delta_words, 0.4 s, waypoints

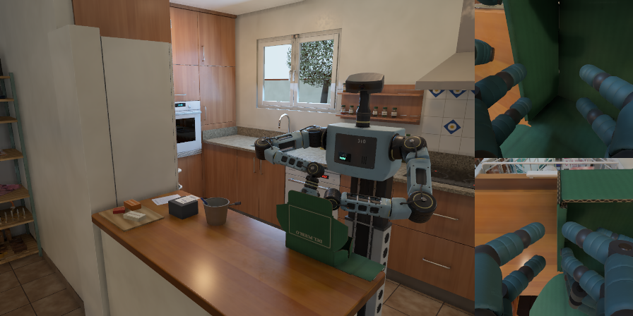R 284 588 1330, -30 91 -27, 70 1 -71, 14, tips 18 -16 131, 19 15 131, -19 15 131, -19 -16 131. L 271 625 1251, -43 82 37, 56 57 -60, 47, tips 18 31 131, 19 -32 131, -19 -30 131, -19 31 131. Base. Camera 1627, 0 23 97, 100 1 0

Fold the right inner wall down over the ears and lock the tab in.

R left 4 away 1 tipaway 1 cw 1 tipleft 1 open 1t500500500i500501500m500501500r500500500 L down 12 tipnear 2 tipright 1 close 15t500500500i500530493m500498501r500500500 B500500500
